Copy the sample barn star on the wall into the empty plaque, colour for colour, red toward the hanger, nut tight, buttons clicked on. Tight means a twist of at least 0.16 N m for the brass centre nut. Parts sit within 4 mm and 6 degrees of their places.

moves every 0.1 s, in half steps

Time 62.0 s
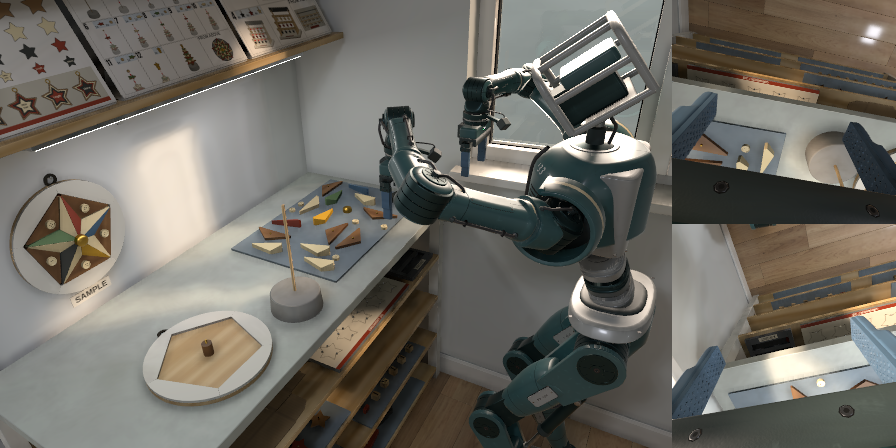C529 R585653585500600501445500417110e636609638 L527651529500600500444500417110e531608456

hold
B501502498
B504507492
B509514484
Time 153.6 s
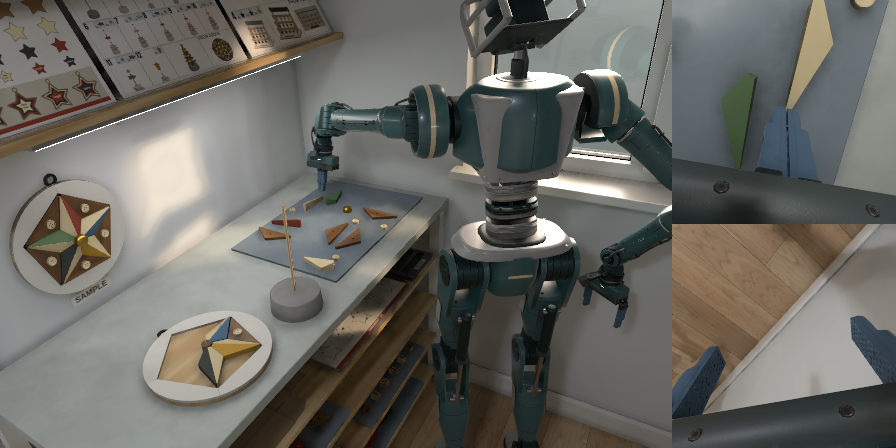C529 R686776567500600500461500592110e706659531 L470703674488598483417500556000e489621615

hold
L506494498502500498500
L510486495504500496540
L516486491508498494500
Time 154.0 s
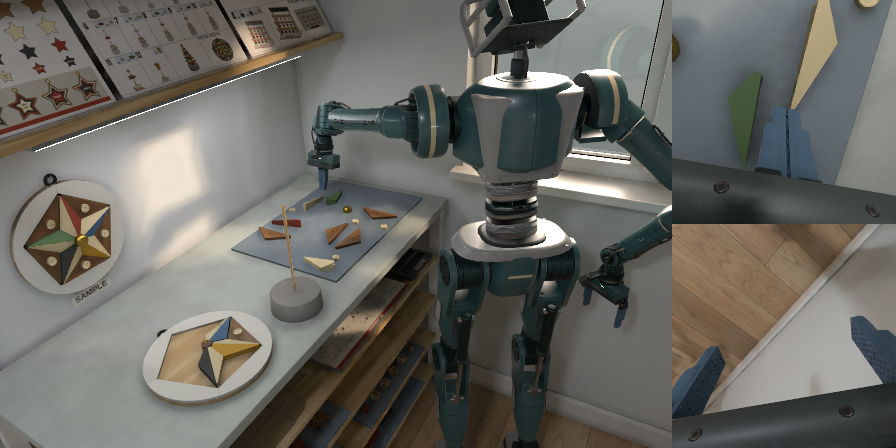C529 R686776567500600500461500592110e706659531 L471701673490598485417500556005e487620613

L525494487512498493500
L537502480519500487500
L545504474523500483500
L531502480517498489500e472488459
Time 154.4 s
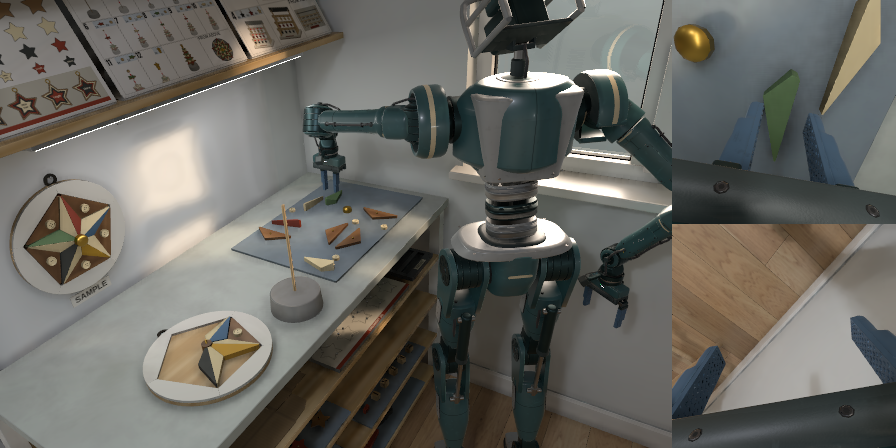C529 R686776567500600500461500592110e706659531 L479701668499600499417500556040e478617602

hold
hold
hold
L500534498498502498500
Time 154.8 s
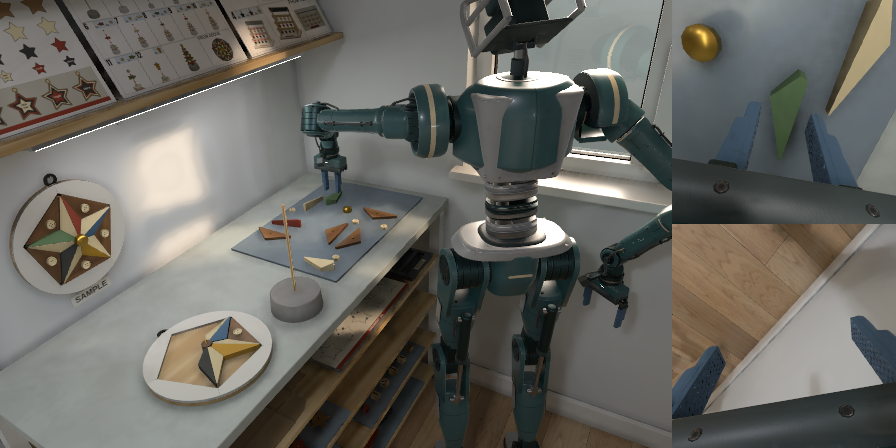C529 R686776567500600500461500592110e706659531 L480702668500600500417500555040e477616600

L500562498
L502560498
L500538500500502500494
L500518500
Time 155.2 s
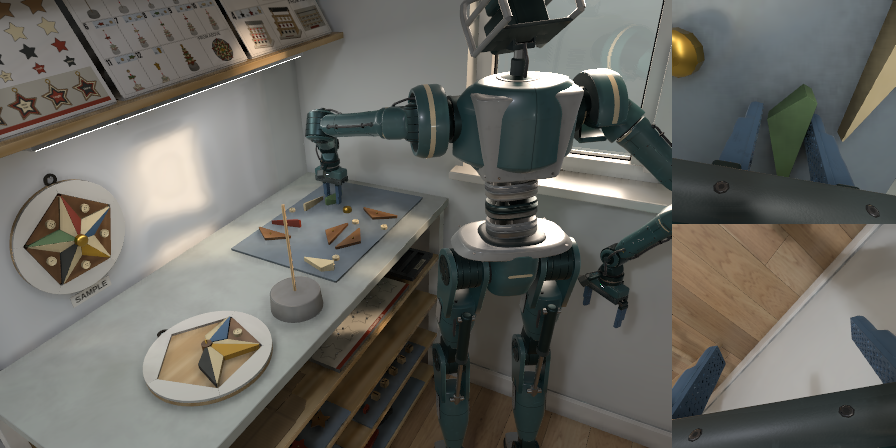C529 R686776567500600500461500592110e706659531 L480713668501600499418501557034e480621603

L500506500500500500494
L500502500500500500494
L502502498500500500494
hold
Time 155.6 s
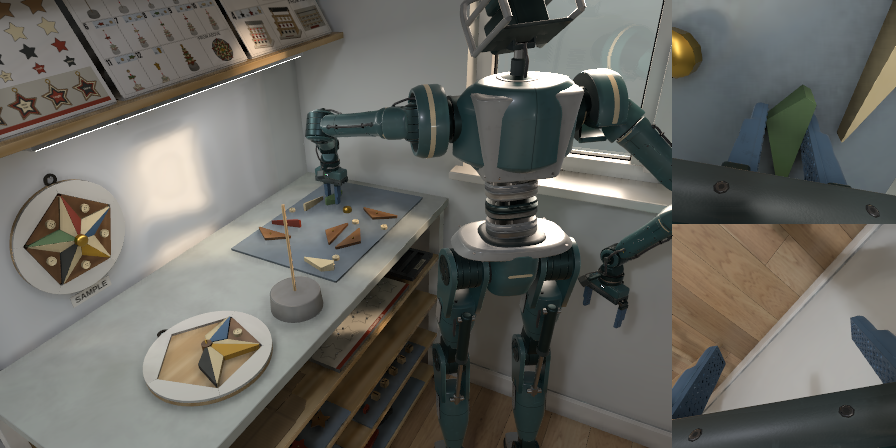C529 R686776567500600500461500592110e706659531 L480713668500600500417500556028e480621603

L500500498
L500482500500500500494
L498462498
L487448487
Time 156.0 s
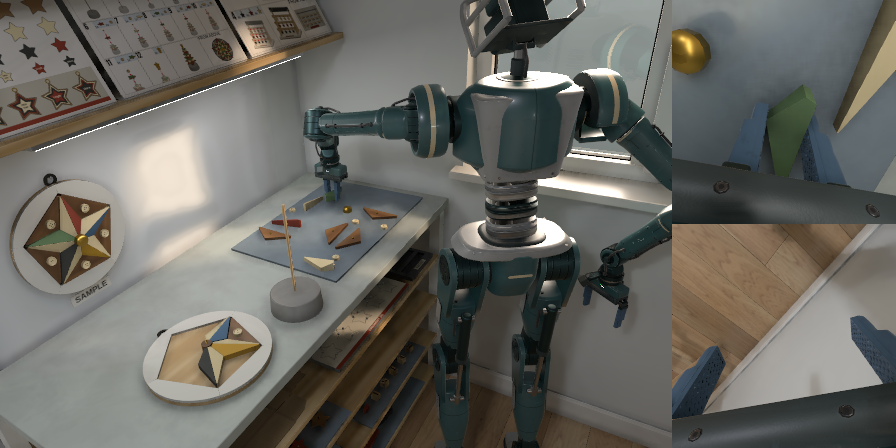C529 R686776567500600500461500592110e706659531 L480709668500600500417500556028e478620602

L471450472
L447474447
L430500428
L449508447
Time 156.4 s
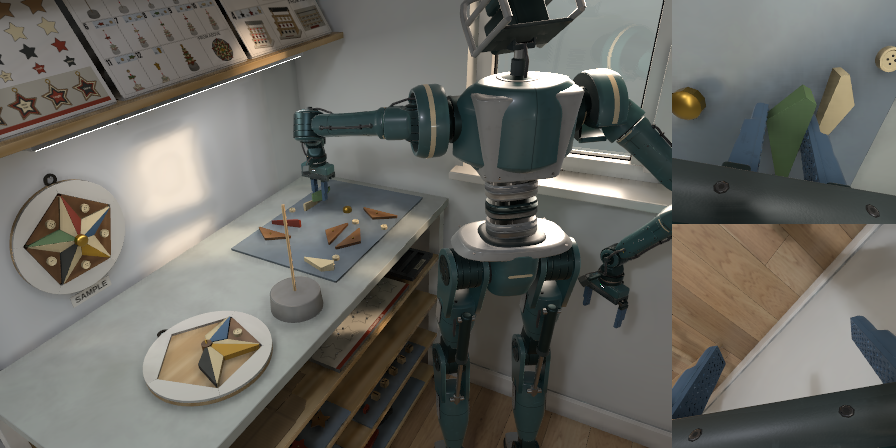C529 R686776567500600500461500592110e706659531 L468704655500600500417500556028e472616590

hold
L500500500
hold
L500504500500498500500
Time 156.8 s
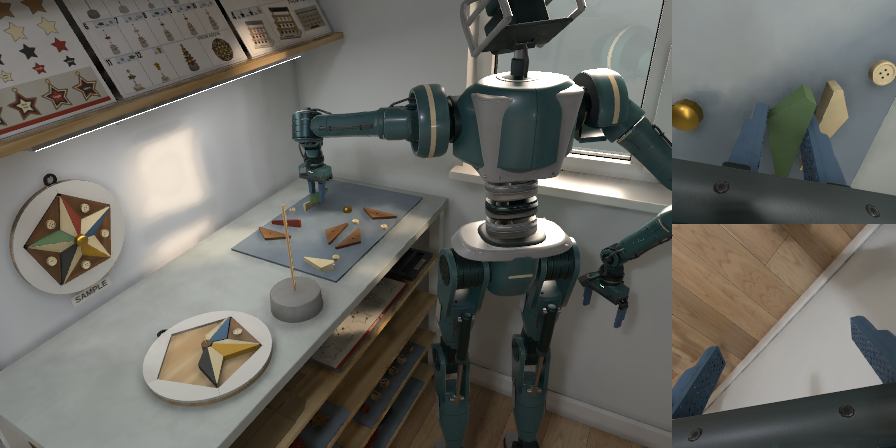C529 R686776567500600500461500592110e706659531 L467704655500600500417500556028e471616588

L500524502e505502514
L500546502
L500544502
L500534498
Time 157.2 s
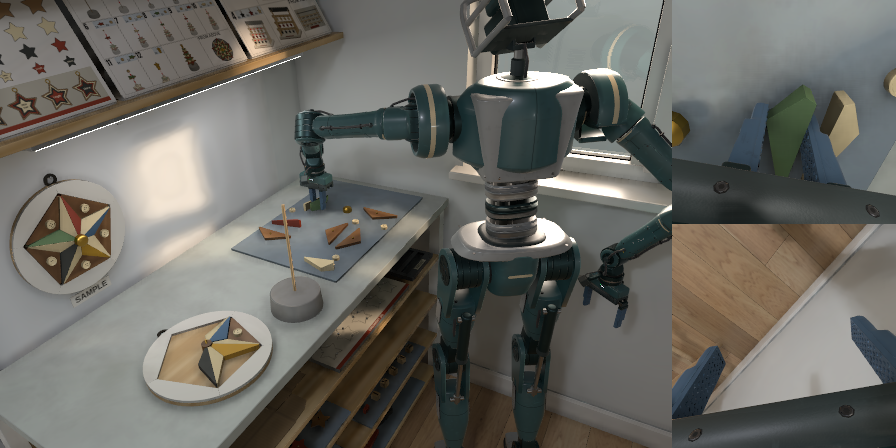C529 R686776567500600500461500592110e706659531 L467712655500600500417501556028e473618591

L500516500
L502504500500500500510
L502500500500500500505
L498498500
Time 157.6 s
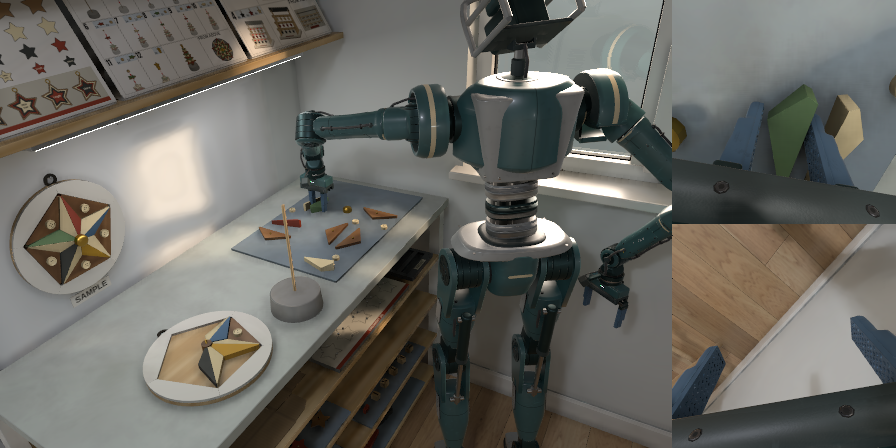C529 R686776567500600500461500592110e706659531 L467713655500600500417500556033e473619592

L498482500
L500462502
L500450502
L500448502
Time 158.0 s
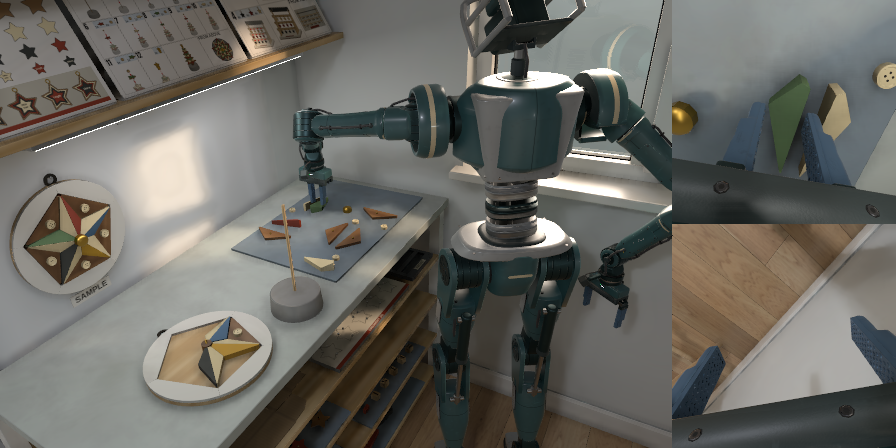C529 R686776567500600500461500592110e706659531 L467705655500600500417500556033e472617589

L498468504
L496490506500498500540
L496500508500498500540
L496502508500500500540
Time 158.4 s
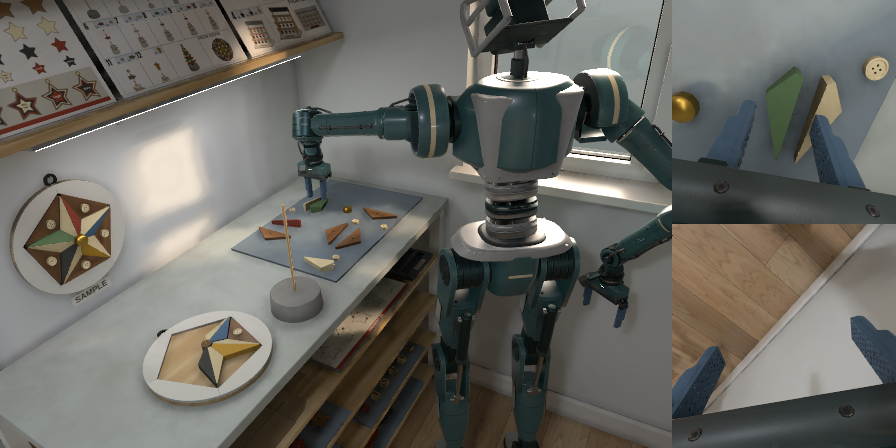C529 R686776567500600500461500592110e706659531 L467702656500600500417500555052e472616589

L496502508500500500538
L495502510
L491508520
L487512525500500502500
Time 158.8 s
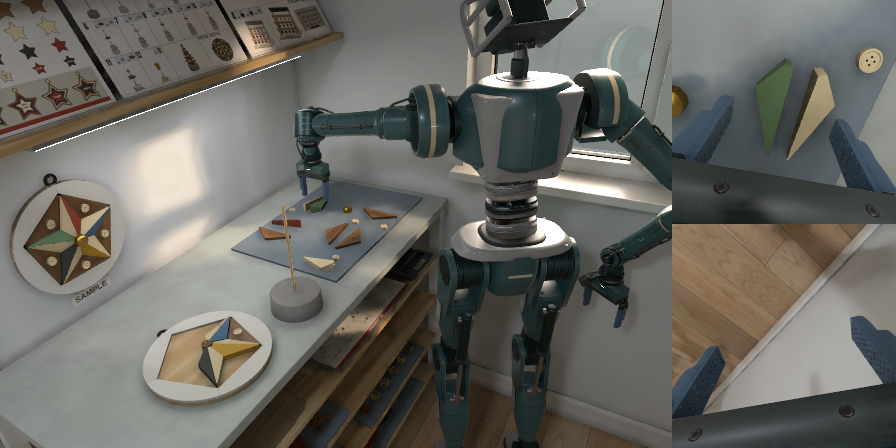C529 R686776567500600500461500592110e706659531 L465703659501600500416500555084e473617592

L491510518
hold
hold
hold
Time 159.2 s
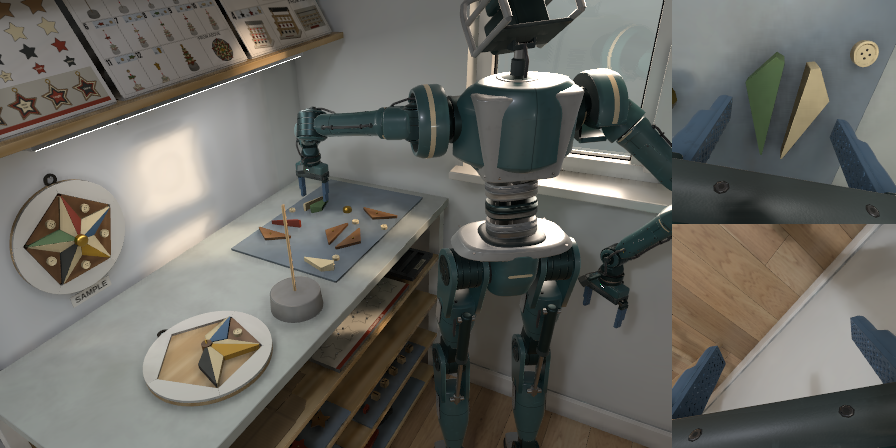C529 R686776567500600500461500592110e706659531 L464704661500600500416500555086e474618594

L498522500
L498542498500502498500e509512514
L500544498
L500532500
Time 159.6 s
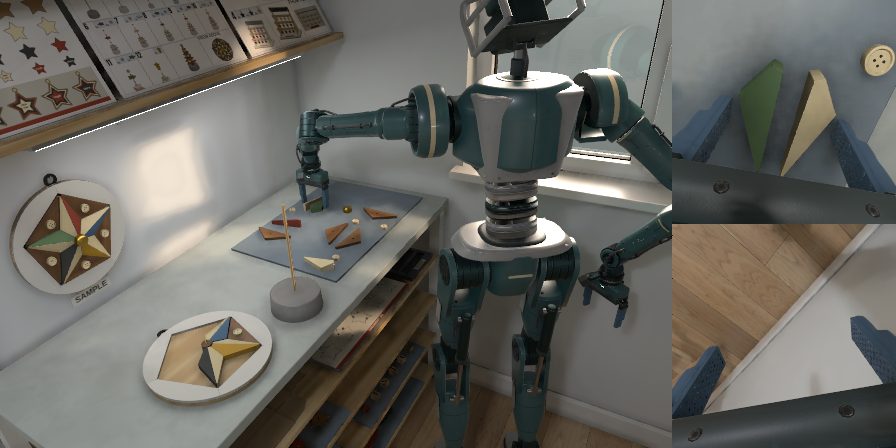C529 R686776567500600500461500592110e706659531 L464712661500600500417501556086e476620597

hold
L500504500
hold
L500500500500500500466
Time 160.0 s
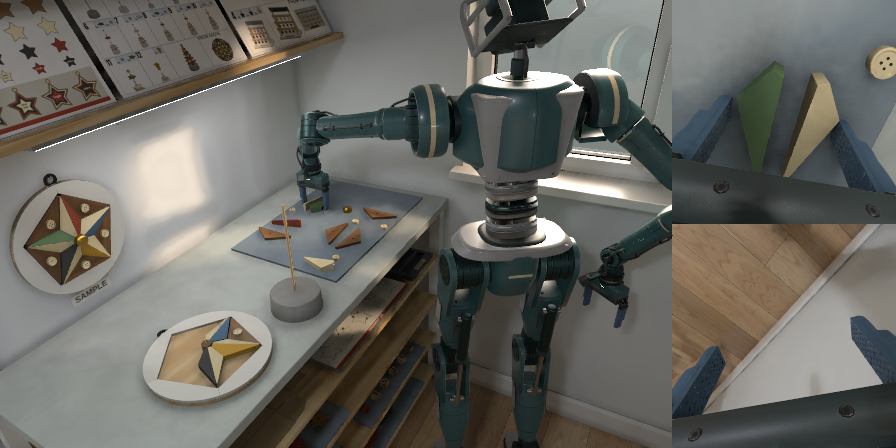C529 R686776567500600500461500592110e706659531 L464713661500600500417500556086e476621597

hold
hold
hold
hold
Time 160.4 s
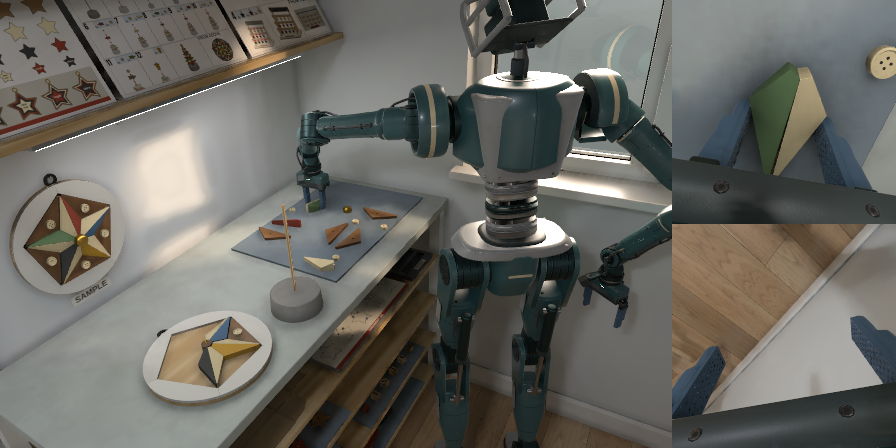C529 R686776567500600500461500592110e706659531 L464713661500600500417500556055e476621597

hold
L500500500500500500493
hold
L500496500
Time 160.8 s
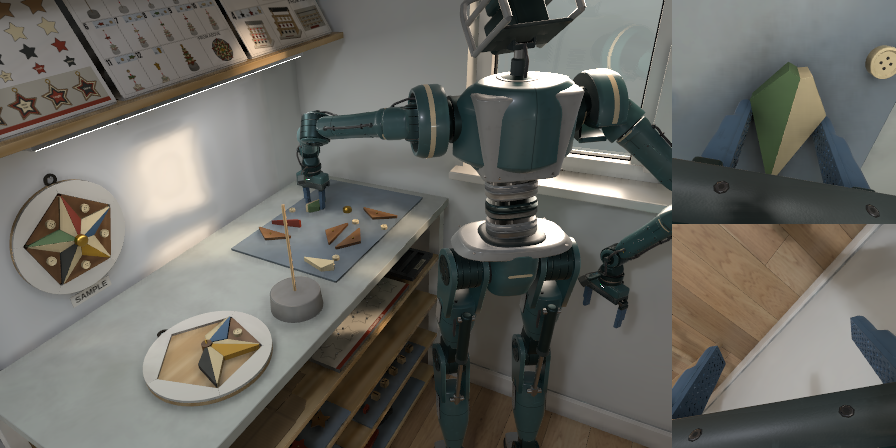C529 R686776567500600500461500592110e706659531 L464713661500600500417500556052e476621597

L500480500
L500464500500500500504
L500458500
L500460500
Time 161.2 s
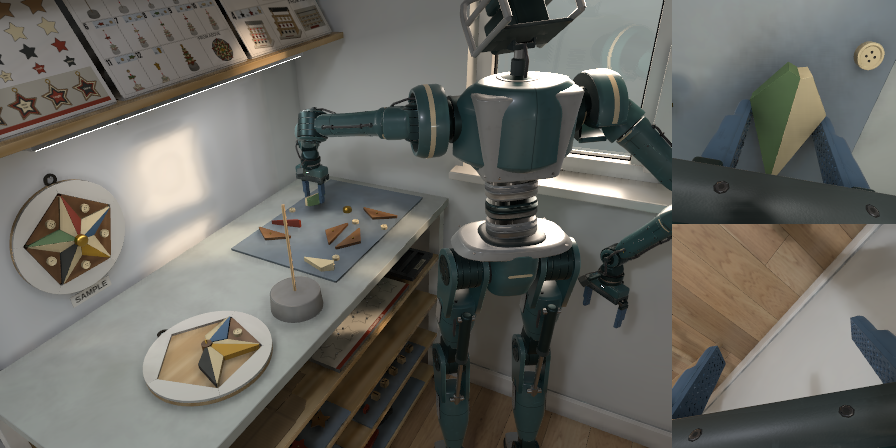C529 R686776567500600500461500592110e706659531 L464705661500600500417500556052e475618595

L500476500
L500492502
hold
L500500500
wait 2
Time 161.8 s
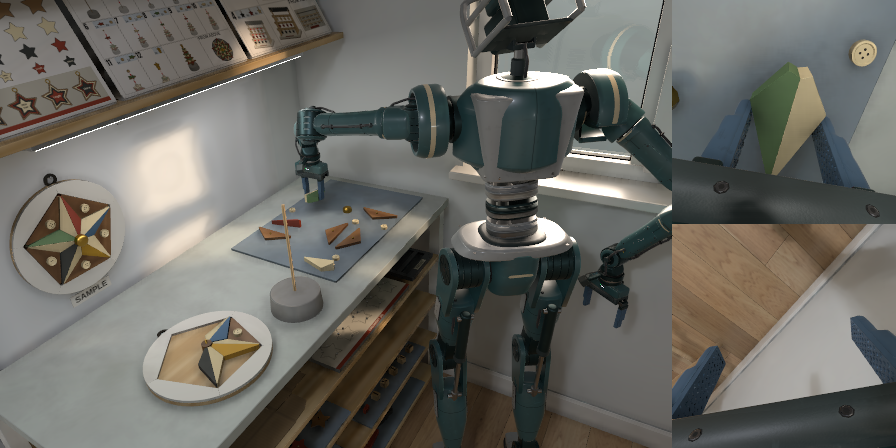C529 R686776567500600500461500592110e706659531 L464703661501600500417500556052e474617594

hold
B497502503
B490508513
B481516527
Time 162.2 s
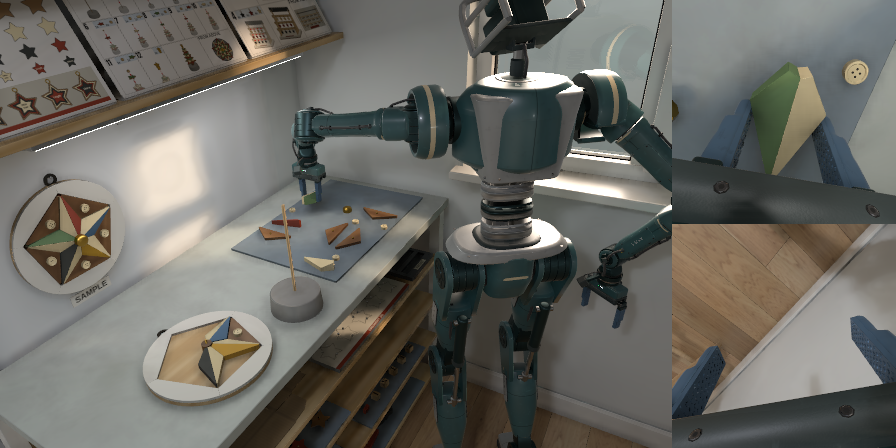C529 R684777566499600500459500591110e705659531 L460703655500600499416500554052e472617591

B473522540
B467527548
B463529553
B463529552
